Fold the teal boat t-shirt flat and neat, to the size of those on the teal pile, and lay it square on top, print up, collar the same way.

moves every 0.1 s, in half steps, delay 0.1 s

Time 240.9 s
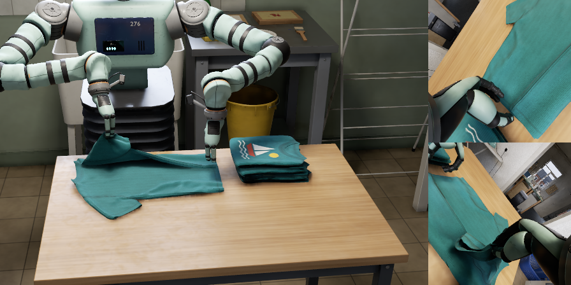C526 R429695662500600500533501406000t512535603i517546605m504545604e347657674 L504708661501588547501453588035t512484604i518437605m503437605e552649717

R484476523496500500500
R484478523
R491484515498500499500
hold
hold
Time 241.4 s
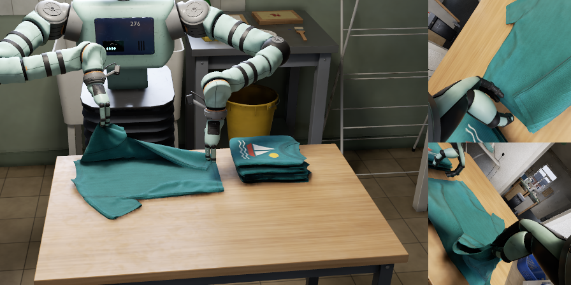C526 R426689667501600497534497406000t512535603i517546605m504545604e345653674 L504708661501588547501453588035t512484604i518437605m503437605e552649717

R499498502
hold
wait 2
L473500502503506499500i500501500
L449504504505512499500t500499500i499500500
L445506507507514500500i500501500m500501500
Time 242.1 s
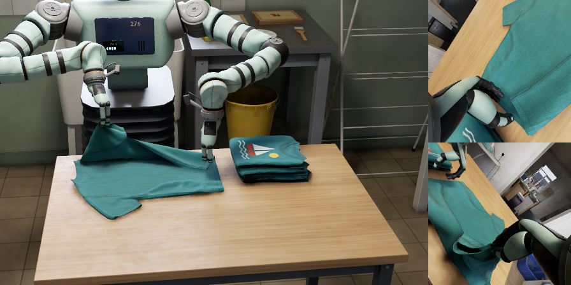C526 R426689668501600497534497406000t512535603i517546605m504545604e345653674 L500709661503588548504452588035t512484604i518437605m503437605e551649716

L449506507506514501500m501500500
L454506507504512500500t500495500i500503500m500502500
L460508509503508499500t500499500i500502500
L467510508503506499500t500496500i500503500
L473510507t500501500i501500500
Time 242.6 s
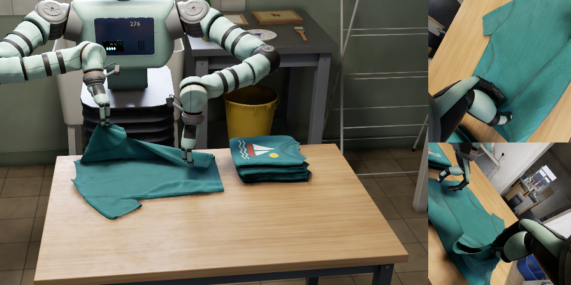C526 R426689667501600497534497406000t512535603i517546605m504545604e345653674 L488711663508585552513448584030t513481604i518439605m503439605e544652708

L480510507500502500500i500499500
L484510507i500499500
L486514508
L488516509
L492516509
